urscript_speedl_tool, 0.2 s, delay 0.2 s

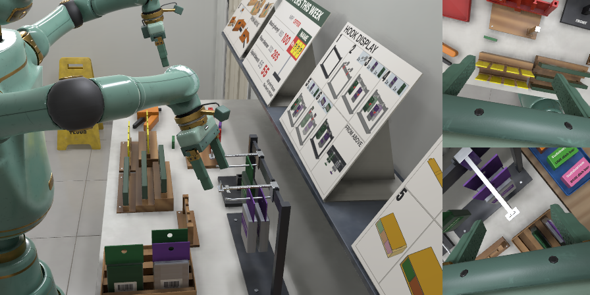R 9 568 1049, 41 90 -14, -33 1 -94, 93. L -163 493 1684, 25 97 3, 14 0 -99, 110. Base. Camera 856, 2 43 90, 100 -4 0

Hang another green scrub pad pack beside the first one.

speedl(in_tool([-0.053, 0.039, -0.015, -0.27, -0.01, 0.61]), a=5) # right
rq_move(39) # right
speedl(in_tool([0.000, 0.000, 0.000, 0.00, 0.00, 0.00]), a=5) # left
rq_move(0) # left
set_base([0.000, 0.000, 0.00])
